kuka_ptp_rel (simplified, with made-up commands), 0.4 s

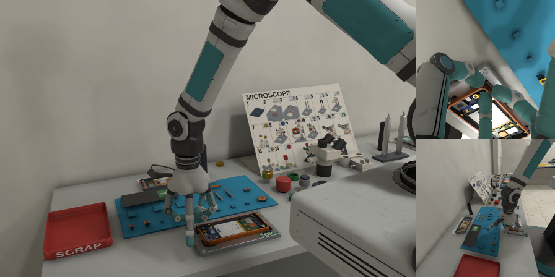R joints -26 40 108 -1 31 125, 519 222 37, 1 0 -100, -14 -99 0, 16, tips 0 -16 133, 112 -37 129, 10 13 133, -10 13 133, -112 -37 129. Torso joints 663. Base. Camera -198 530 501, 85 -43 -31, -46 -88 -4

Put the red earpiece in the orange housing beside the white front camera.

PTP_REL {A1 -4.37, A2 8.87, A3 -17.83, A4 0.75, A5 9.69, A6 3.78}
GRIP(16.4)
